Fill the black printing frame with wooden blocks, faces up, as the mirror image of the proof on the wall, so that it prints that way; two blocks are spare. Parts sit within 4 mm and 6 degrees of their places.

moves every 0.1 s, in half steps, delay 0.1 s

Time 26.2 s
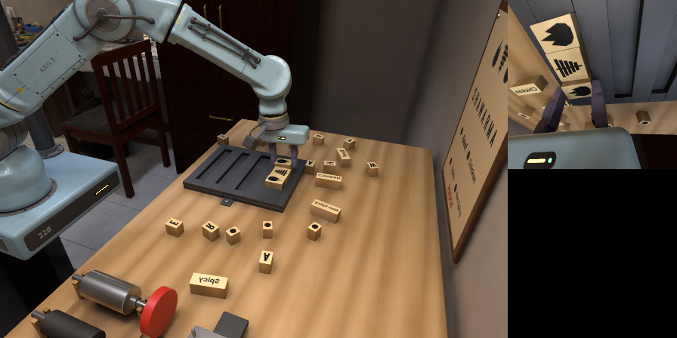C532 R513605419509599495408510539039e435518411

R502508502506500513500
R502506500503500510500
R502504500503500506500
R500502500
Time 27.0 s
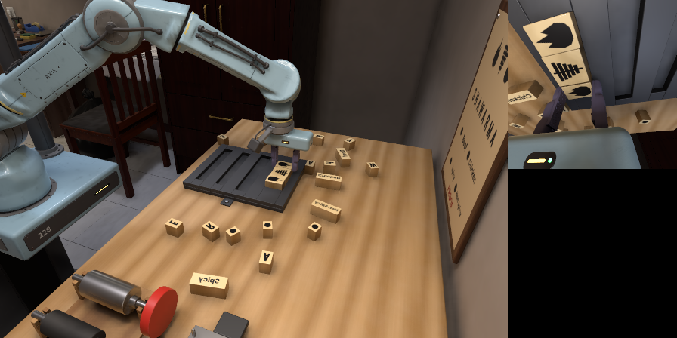C532 R513607419500600499408501539039e438522410

hold
R500502500500500500510
R500502500500500500507
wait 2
R498496500
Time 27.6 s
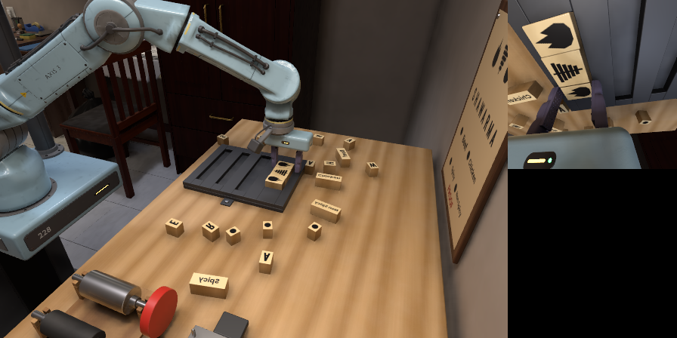C532 R513607419500600499408501539046e438522410

R496492502
R494482505
R494470505
R486468516500502500500
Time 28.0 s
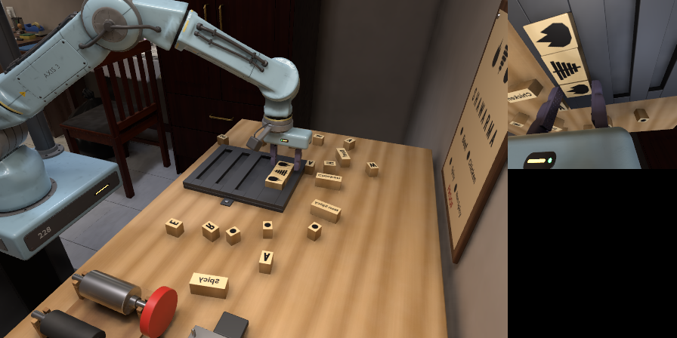C532 R512606419500600499408501539046e438521410

R470478534500506500500
R452490556500512500491
R438496571500516500500
R429498582500518500500
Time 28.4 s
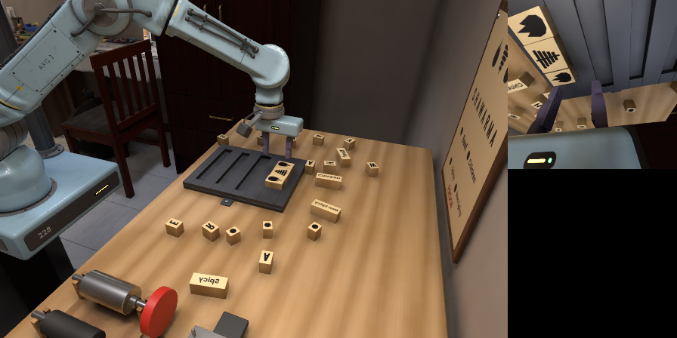C532 R506600426500600499410501543045e433515413

R427500583500518500500
R427500581500518500500
R427504583500516500500
R429508582502516500500
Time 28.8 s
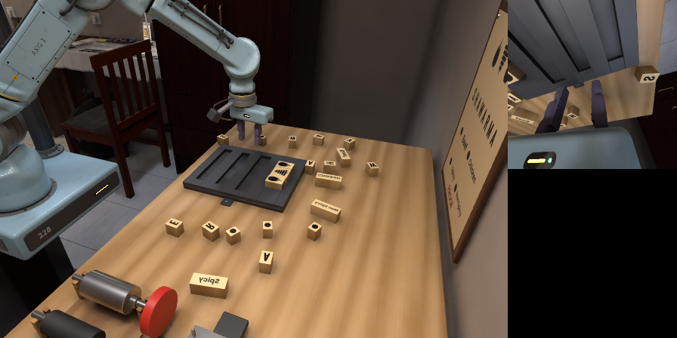C532 R490600444501600499416501555037e424506423

R434514576502516500500
R446514560500514502500
R462510542500508502500
R480506522500504500500
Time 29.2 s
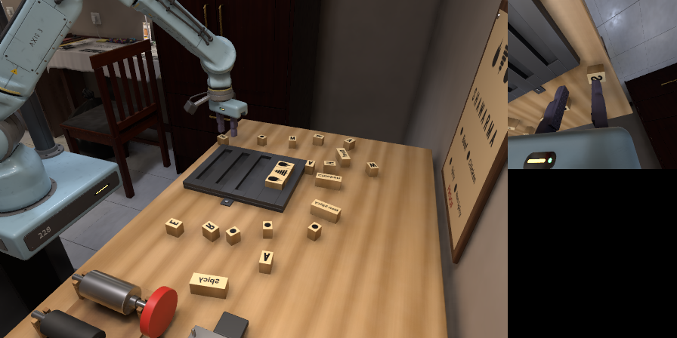C532 R477602459501600500423501563037e417502432

hold
hold
hold
R500500500
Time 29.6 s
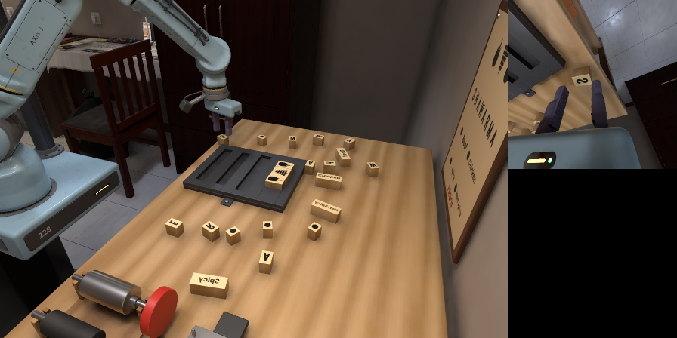C532 R473604463501600500424501566037e416501434

hold
hold
R500510502500506500500
R502522502500510500500
R502528502
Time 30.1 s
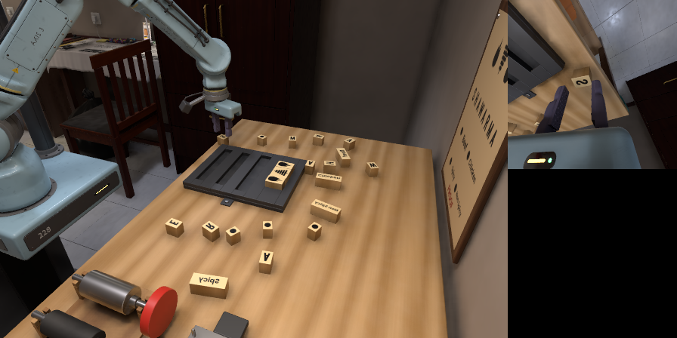C532 R473605464500600500426500568037e417502434

R502526502500504500500
R500518500
R500508500
R500502500
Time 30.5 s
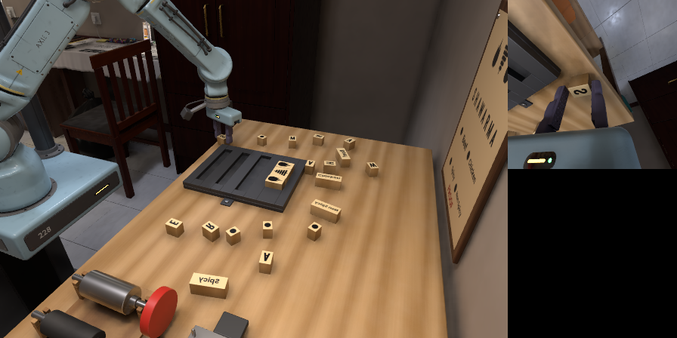C532 R474610464500600500428500570037e419504435

hold
R500500500500500500482
hold
hold
hold
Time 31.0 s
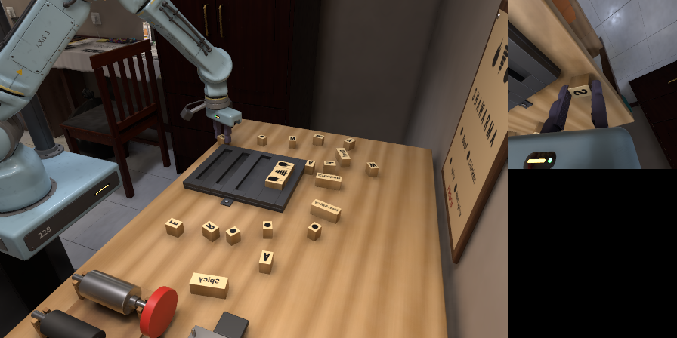C532 R474610464500600500428500570028e419504435

hold
hold
R500490500
R500472500
R501452494500498500500
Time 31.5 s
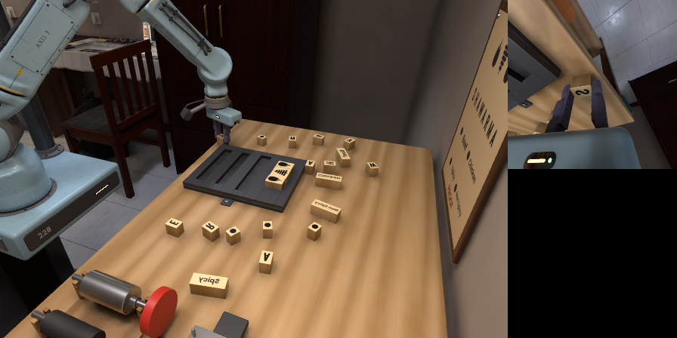C532 R474609464500600500428500570027e419504435

R506434479498496500500
R511440454498492498500
R516466426498488496500
R521490403496484496500
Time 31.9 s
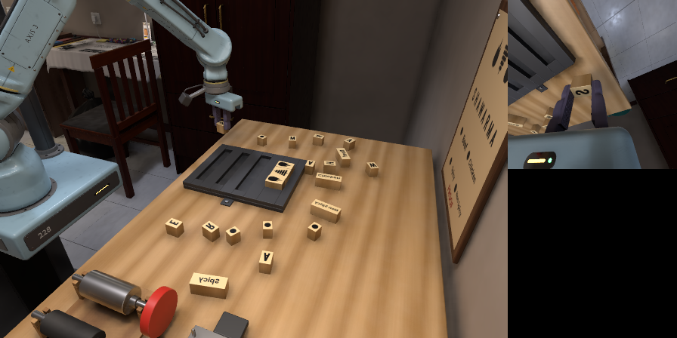C532 R475597459501600499426502567027e414499431

R526498392495482494500
R526500392495482494500e501496456
R528500390495482494500e503498455
R528502390495482494500e505500451
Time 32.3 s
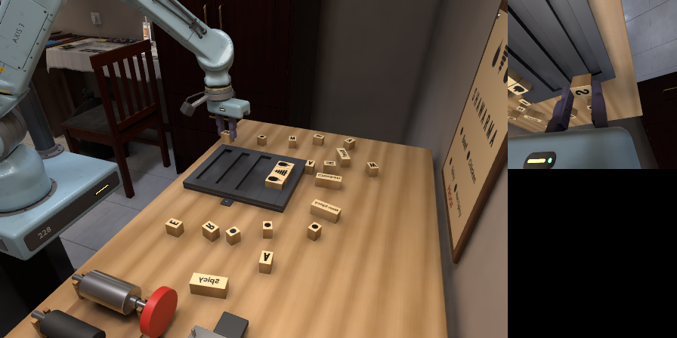C532 R480596437505600496418506557027e414497421

R528504392497482492500e508504449
R527510396497482492500
R526514405497484494500
R522514423497486494500
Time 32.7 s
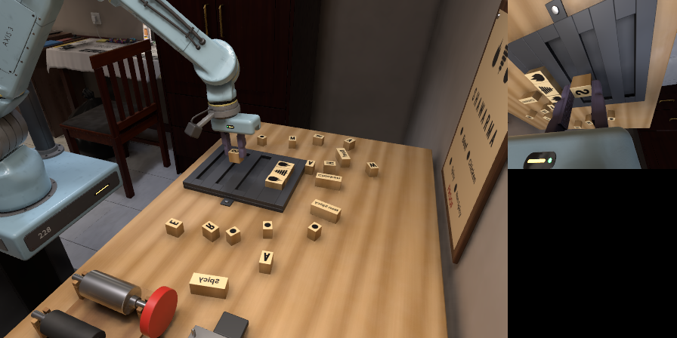C532 R486597413510599495412512545027e415497410

R516510446498490496500
R509506471
R503502490
hold
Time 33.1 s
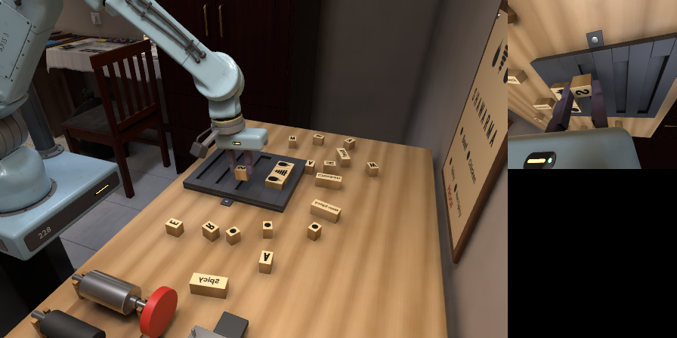C532 R490599401513599494409514538027e417500403

hold
hold
hold
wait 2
R502510502
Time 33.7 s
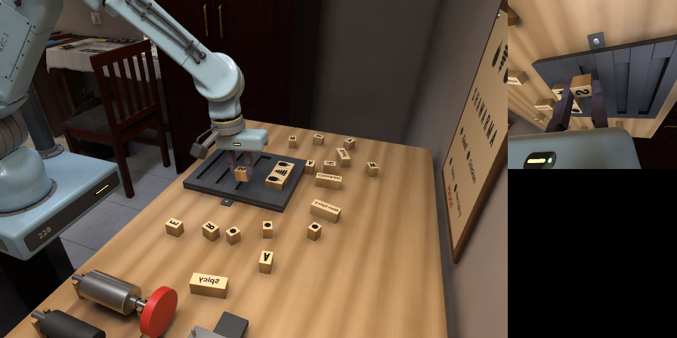C532 R490599401513599494409515539027e417500403

R502518504
R502520502
R498518500
R496516500
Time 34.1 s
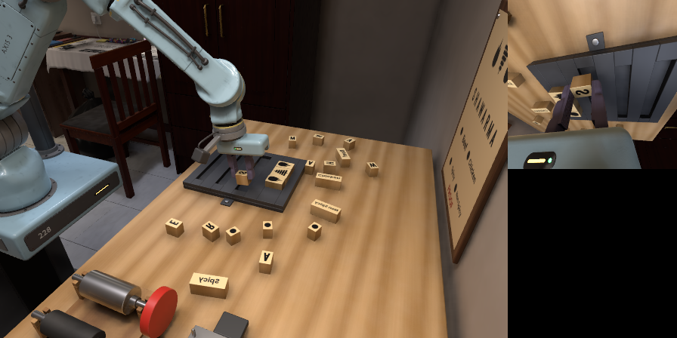C532 R490602401513599494409515539027e419501403

R496514502
R496512502
R496512500500500502500
R498510498503498510500
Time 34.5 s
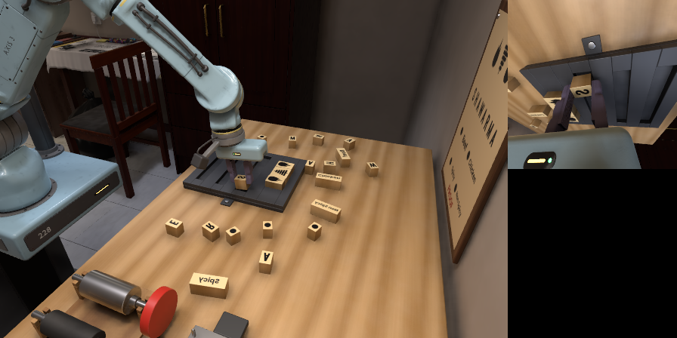C532 R489605402513599494409514539027e420502403

R502508496506498515500
R502508496508500517500
R502506500508500515500
hold
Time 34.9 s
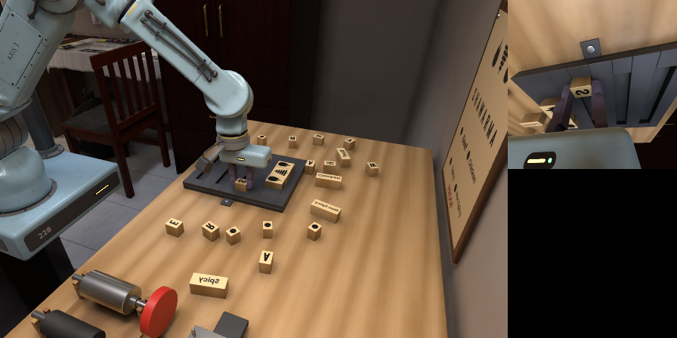C532 R490607401503600498408503538027e423505400

R500502500
hold
hold
R500502500500500502510
R500502500500500502507
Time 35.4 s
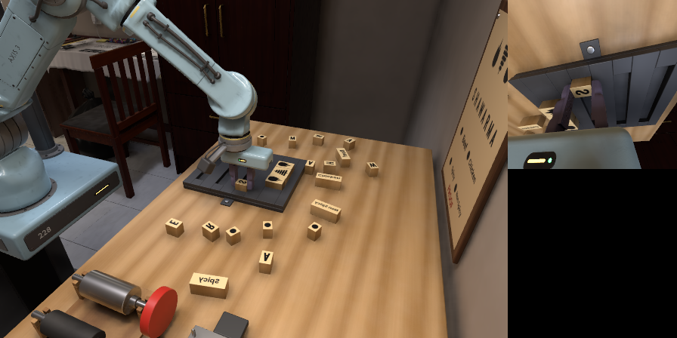C532 R490607401501600500408501538027e424506399

hold
hold
R498496500
R496492502
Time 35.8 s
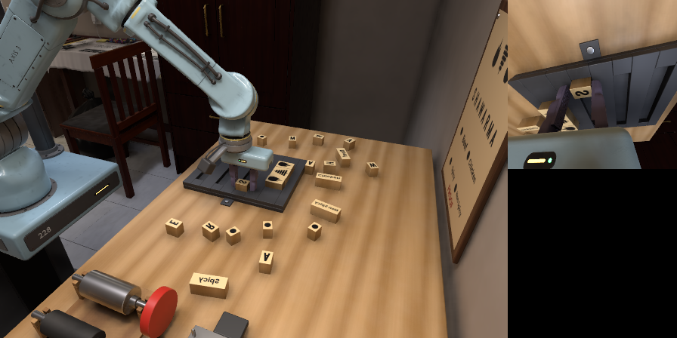C532 R490608401500600500408500538034e424507399

R496482502
R500470502498496500500
R512466501496480500500
R528474501492458503500
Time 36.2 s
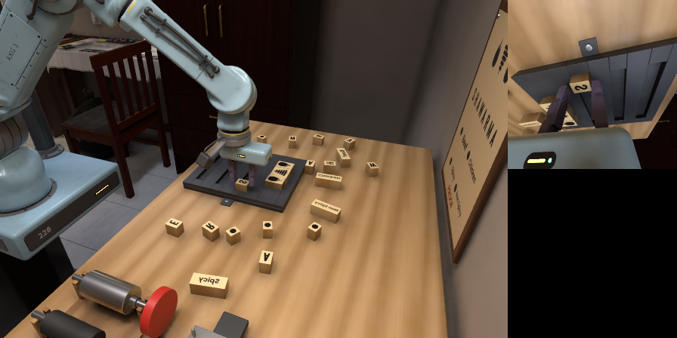C532 R489604401500600499407500537034e423505400

R548488501486436502495
R571496504482416500500
R592498510480404498500
R606500512479400494500
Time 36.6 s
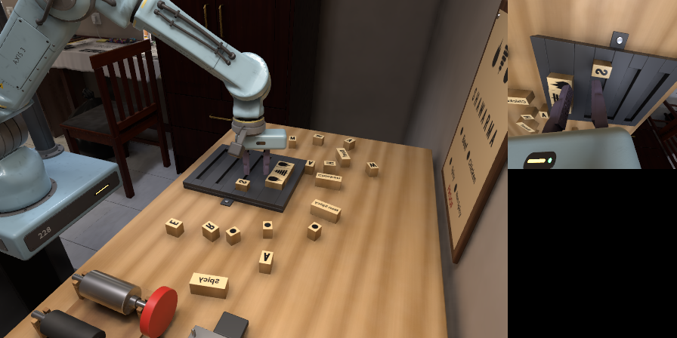C532 R497600401501600492400501502030e427509401

R616500525481398490500
R623502539484400486500
R624508550488404483500
R619514559490406481500
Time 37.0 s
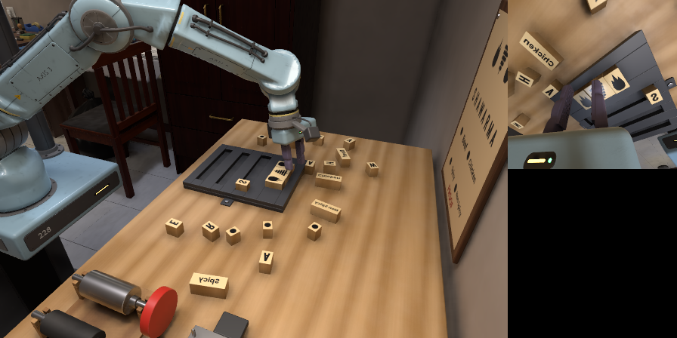C532 R523600407519597483431500427029e438522403

R597514558492422483500
R565510545497448488500
R535506526499472492500
R513504513502488496500
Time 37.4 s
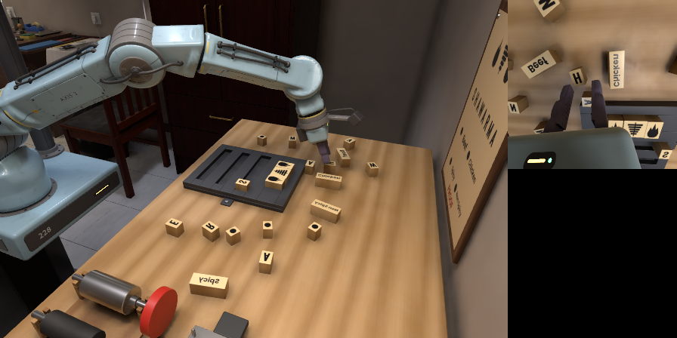C532 R542602417535593491477500403029e446538405

R502500504
hold
R500500500500500500500
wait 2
R502510500
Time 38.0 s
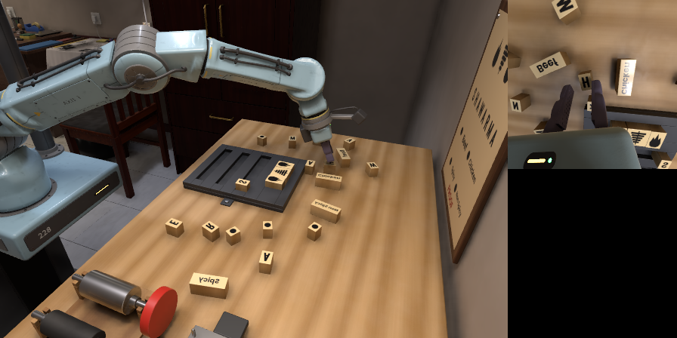C532 R545603420538592495486500401029e447540405

R502522500
R502530500
R500528500500498500500
R500518500
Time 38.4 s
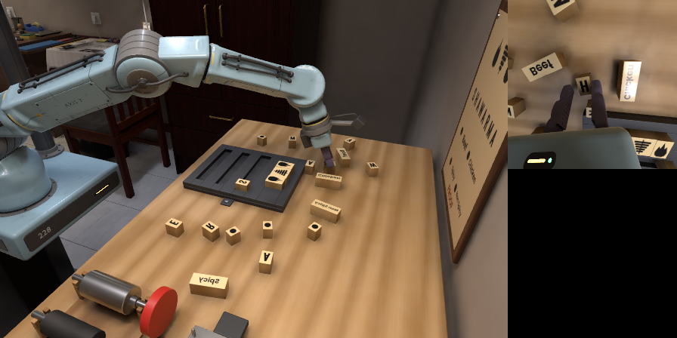C532 R546607420538592495486500401029e448541405

R500508500500500500500
hold
hold
R500500498500500500482
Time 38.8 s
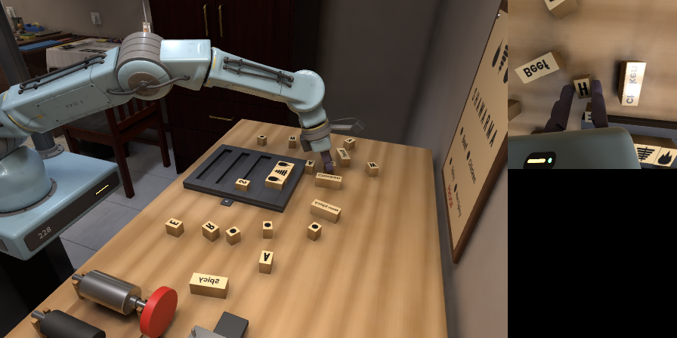C532 R546609420538592495486500401029e448542405

hold
hold
hold
R500498502
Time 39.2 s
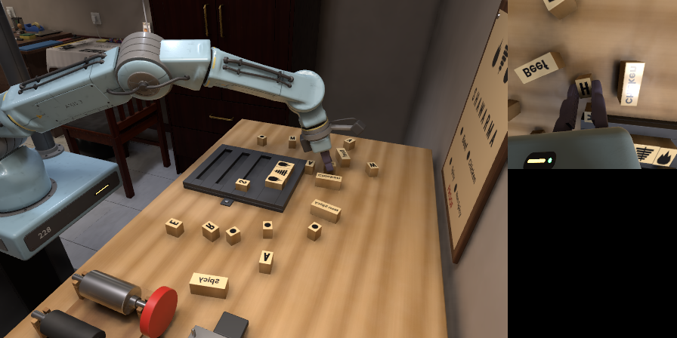C532 R546609420538592495486500401019e448542405

R500482500
R500462498
R493444489500504500500
R483440474500510500500
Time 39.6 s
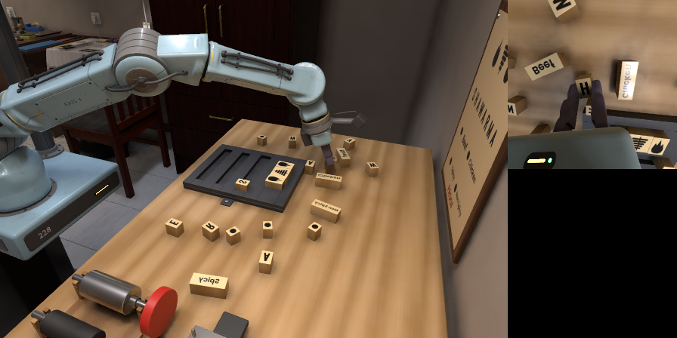C532 R546605420538592495486500401019e448541405

R466456449500520500500
R452482427500528500500
R442508418500532502500
R440524416500532502500
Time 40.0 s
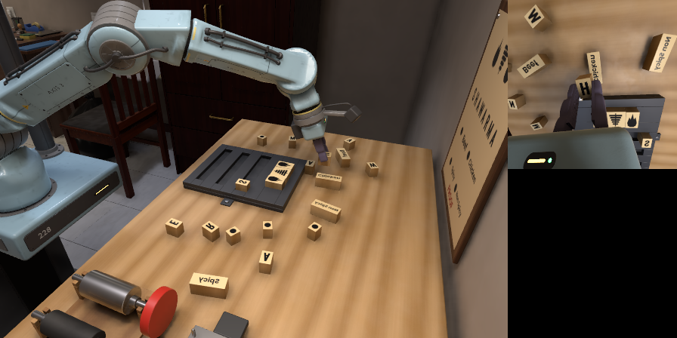C532 R537597407537592489470500405019e442529400

R450542433500526500500
R464552452500520500500
R481544478
R493528491500504500500
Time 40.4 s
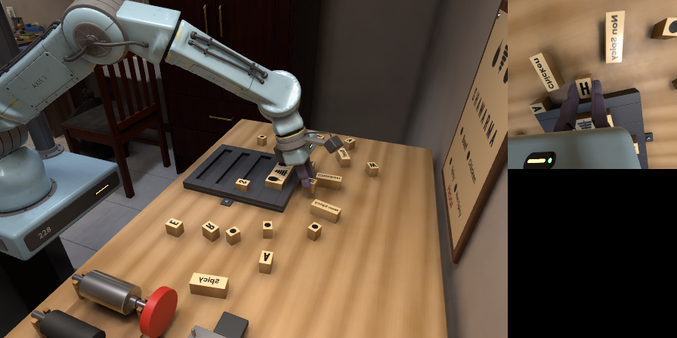C532 R528606394534592483454500411019e437523394

R500516498
R500514500
R500508500
hold
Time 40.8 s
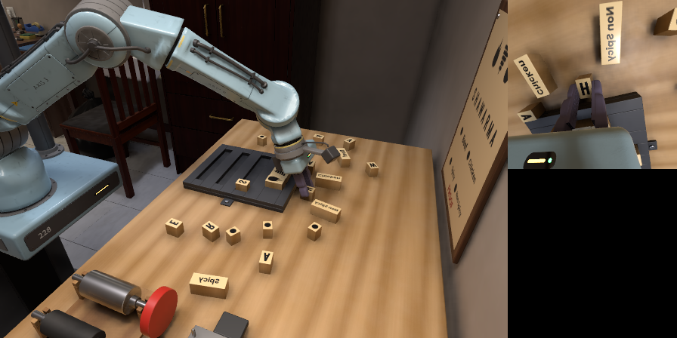C532 R528609394534592483453501412019e438524394

hold
R500502500500500500510
R500502500500500500507
hold
hold
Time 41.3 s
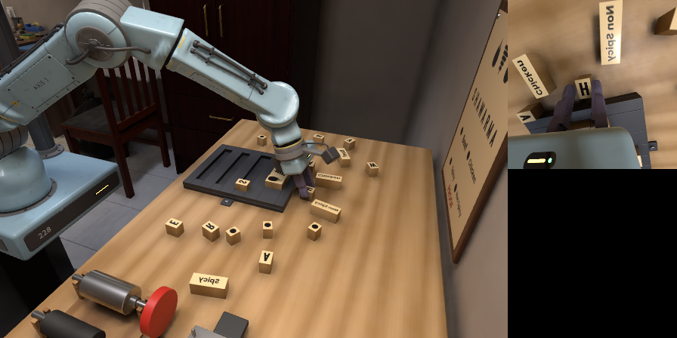C532 R528610394534592483453501412026e438524394

R500496500
R500490496
R497480494500502500500
R495468494500506502500
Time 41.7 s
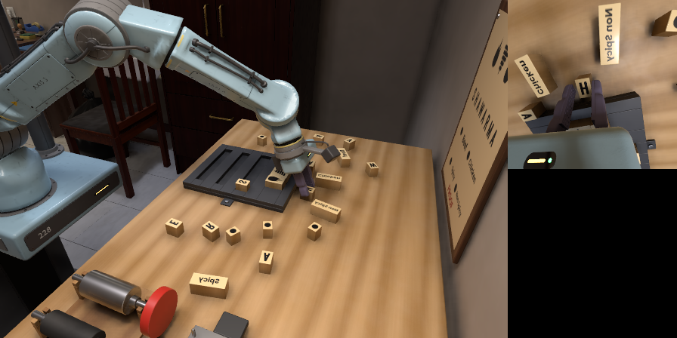C532 R527608393534592483453501412026e437524394

R491464493502520504500
R484470486507544509500
R478482484511570513511
R473494491518590514500
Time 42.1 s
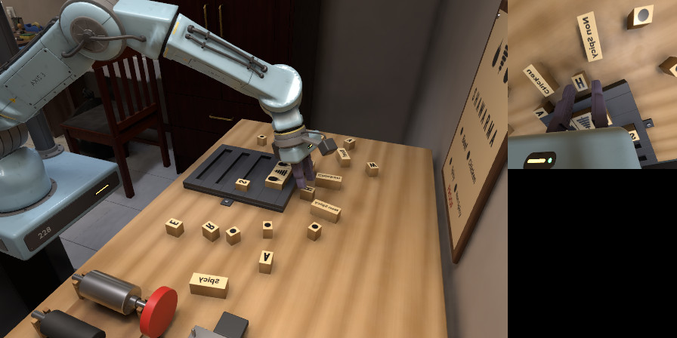C532 R525601391525595479433501425026e436522395

R474502505522602514500
R486504518525608511500
R501506528525606505500
R514510533524598499500
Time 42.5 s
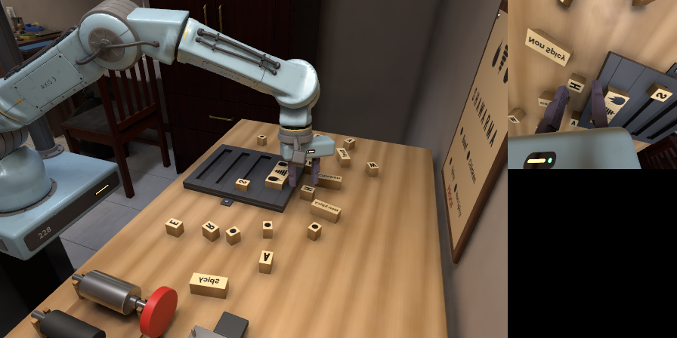C532 R521602393502599487400501493037e440527399

R519510528520580498500
R520508518514556496500
R515504510508532497500
hold
